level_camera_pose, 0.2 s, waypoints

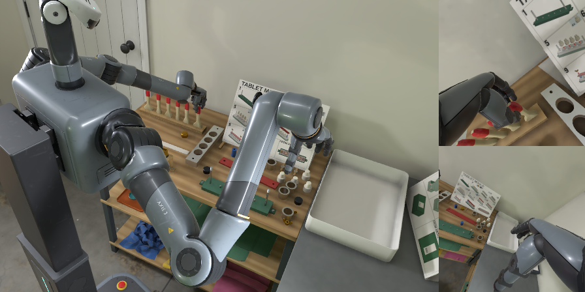R 244 617 695, 0 100 0, 66 0 75, 96, tips 17 -13 122, 29 106 123, 6 107 125, -18 107 121. L -29 1030 1473, 0 100 0, -45 0 -89, 22, tips 17 -26 123, 25 -65 125, 6 -65 125, -13 -41 66. Base. Camera 1161, 4 65 76, 100 -7 0
R561654424500600500566500575096t500500500i500500500m500500500r500500500 L493758618500600500455500411022t500500500i500500500m500500500r500500500 B500500500

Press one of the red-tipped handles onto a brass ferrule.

L493759618500600500455500411015t500497500i500505500m500505500
